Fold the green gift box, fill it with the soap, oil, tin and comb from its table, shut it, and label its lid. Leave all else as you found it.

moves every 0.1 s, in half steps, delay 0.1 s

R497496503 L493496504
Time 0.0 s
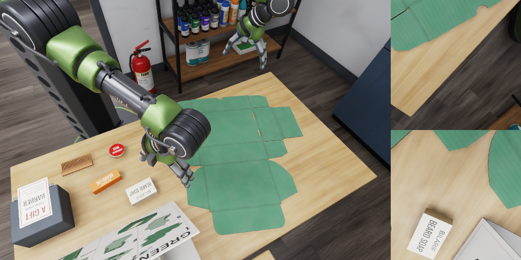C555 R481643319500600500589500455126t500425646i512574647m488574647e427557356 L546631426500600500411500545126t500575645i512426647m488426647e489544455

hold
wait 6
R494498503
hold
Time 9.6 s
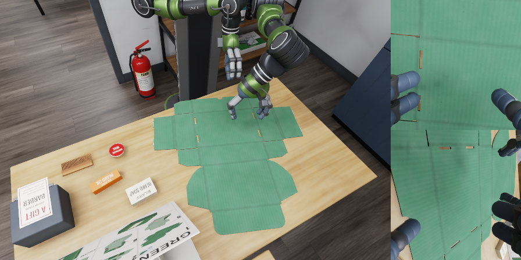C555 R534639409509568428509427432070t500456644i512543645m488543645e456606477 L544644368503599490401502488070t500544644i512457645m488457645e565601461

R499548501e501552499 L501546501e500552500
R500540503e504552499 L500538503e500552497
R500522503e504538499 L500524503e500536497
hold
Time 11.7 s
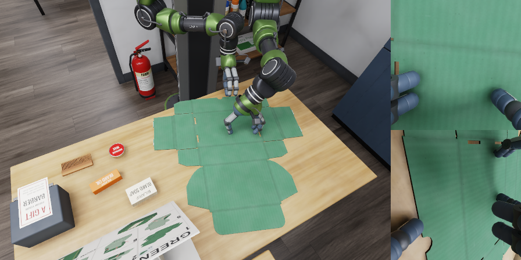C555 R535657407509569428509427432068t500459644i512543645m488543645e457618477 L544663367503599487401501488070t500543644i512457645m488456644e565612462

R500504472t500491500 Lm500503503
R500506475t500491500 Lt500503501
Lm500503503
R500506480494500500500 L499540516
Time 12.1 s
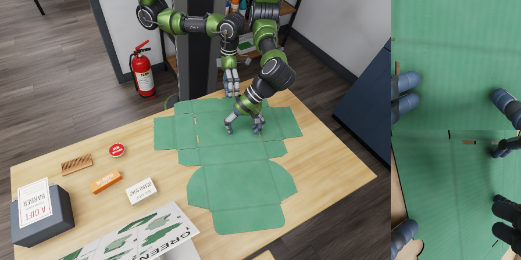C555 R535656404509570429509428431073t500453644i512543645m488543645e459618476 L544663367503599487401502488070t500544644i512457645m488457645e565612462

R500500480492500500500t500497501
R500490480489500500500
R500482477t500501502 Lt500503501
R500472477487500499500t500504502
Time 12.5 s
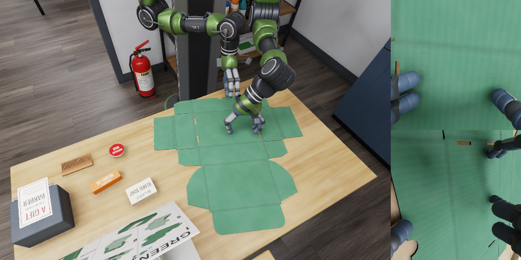C555 R535654403509569428509427432079t500447644i512543645m488543645e459618475 L544663367503599487401502488070t500544644i512457645m488456645e565612462

R501464476487500499500t500509501
R502456473487500499500t500515501
R503452463487500499500t500520501
R502460462487500499500t500524501 Lm500503502
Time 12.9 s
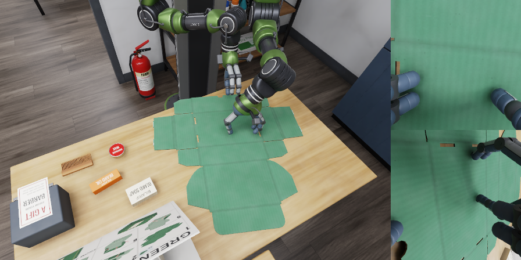C555 R535649401510566426509425434088t500438643i512543645m488543645e460618475 L544663367503599487401502488070t500544644i512457645m488457645e565612462

R503474466t500529501 Lt500504501
Rt500532500 Lt500503501
R504500476490502499500t500533500 Lm500503502
Rt500530499 Lm500503502
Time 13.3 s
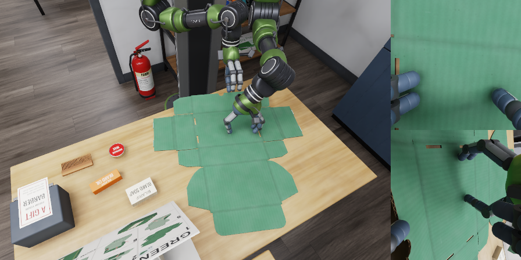C555 R535643400510566425509425435077t500450643i512543645m488543645e462618474 L543663368503599487401502488070t500544645i512457645m488457645e565612462

Rt500521499
Rt500508500
Rt500490502
Rt500483502
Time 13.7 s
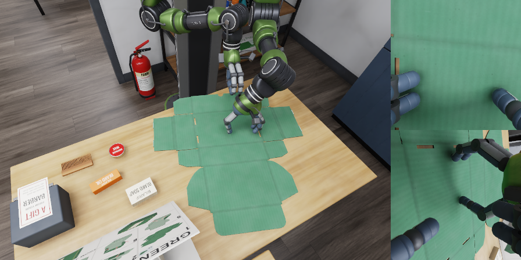C555 R536644396509563423508422438051t500475642i512543645m488543645e462618473 L543663368503599488401501488070t500545644i512457645m488457645e565612462

R489496508t500483502
R470486524503498500500t500489500
R445494535506498500500 Lt500502500
R419518535507498501500 Lt500501500
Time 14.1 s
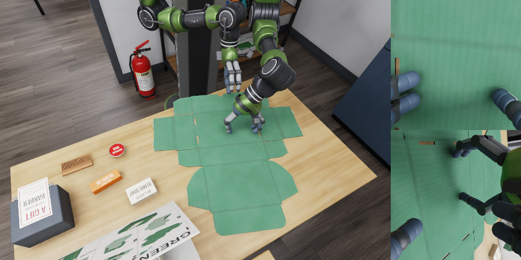C555 R533643399510563423508422438069t500457644i512543645m488543645e460618475 L543663368503599488401501488070t500545644i512457645m488457645e565612462

R407542528508500503500
R407556519510500501500
R419556510510500501500 Lm500502502
R435554497508500500500 Lt500501501
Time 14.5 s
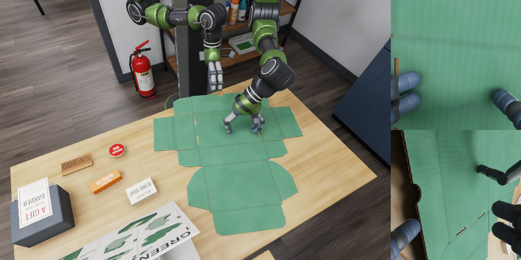C555 R517650404510567426509426434070t500456644i512543645m488543645e448617484 L543663368503599488401502487070t500545644i512457645m488457645e565612462

R456542481507502501500
R475524466
R486500458497500500500
R487474456486500497500 Lm500503503
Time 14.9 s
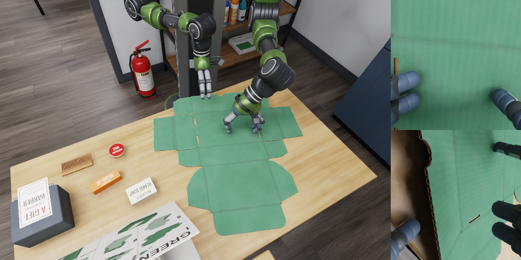C555 R510656401509569428509428431071t500456644i512543645m488543645e445616489 L543663368503599488401502488070t500544644i512457645m488457645e565612462

R489458458482500499500
R489448455
R495450446 Lt500501502
R497456438t500503500
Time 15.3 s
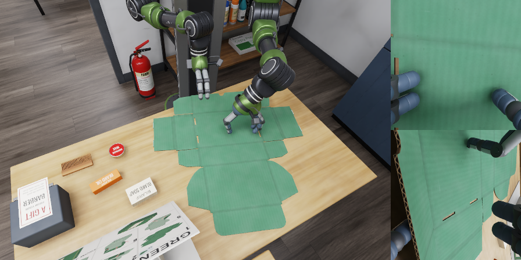C555 R508649394510563423509422437073t500453644i512543645m488543645e446616489 L543663368503599488401502487070t500544644i512457645m488457645e565612462

R502470431
R503486424t500507501 Lt500501501
R505500422
R506514426t500508501
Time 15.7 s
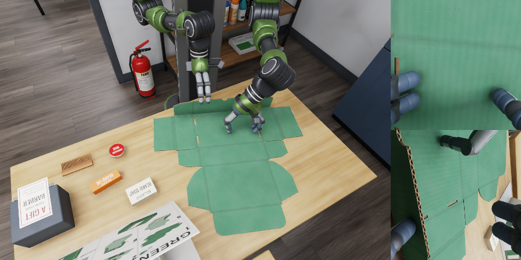C555 R508644383510563423508422437075t500452644i512543645m488543645e453617482 L543663368503599488401501488070t500544645i512457645m488457645e565612462

R507518442t500508500
R506514463t500508500
Rt500507500
hold
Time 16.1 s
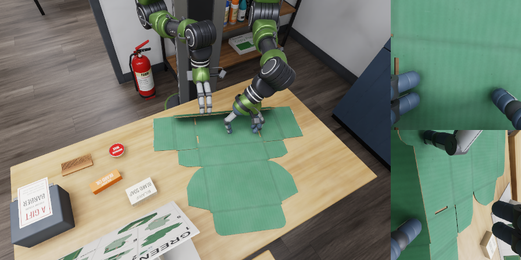C555 R509646375510563423509423437069t500457644i512543645m488543645e458618476 L543663368503599488401502488070t500544645i512457645m488457645e565612462

hold
R490476510497510486500t500504494i500496494m500496494
R482450524496520473500t500509485i500488485m500488485
R473444532502536459500i500488486m500488486
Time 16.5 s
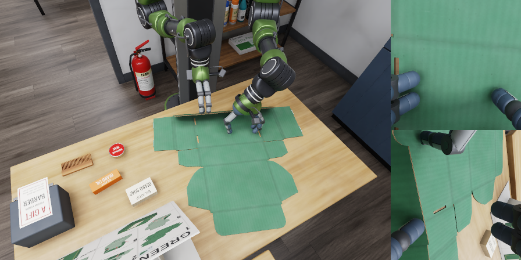C555 R508643375510562422504422438062t500461642i512540643m488540643e458618476 L543663368503599488401501488070t500544645i512457645m488457645e565612462

R474456531511550452500t500502499i500499500m500499500 Lt500501500
R476480524523558449500t500509496i500494498m500494498 Lm500503502
R480498517530560448500t500501498i500498498m500498498
R483508511534560449500t500506495i500494496m500494496
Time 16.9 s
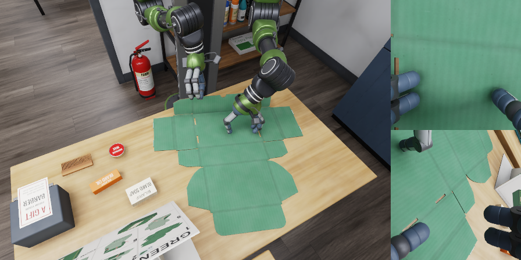C555 R503637381505566425464431437045t500470633i512531635m488531635e455618482 L543663368503599488401502487070t500544644i512457645m488457645e565612462

R486512508536562448500t500514491i500488493m500488493
R486512508534562449500t500498499i500501498m500501498
R486512511536564451500i500503499m500503499 Lt500500501
R486510514533566453500
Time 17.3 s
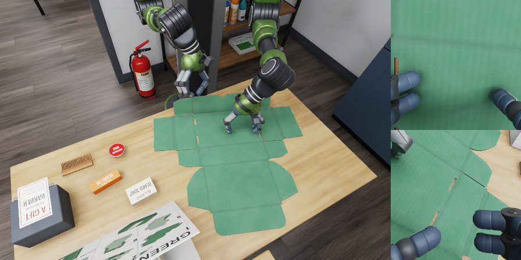C555 R500639383503579439424461447031t500476627i512524629m488524629e455618482 L543663368503599488401502487070t500544644i512457645m488457645e565612462

R486508517531568458500
R486508520530570462500
R483508523530574465500
R484506524528576469500
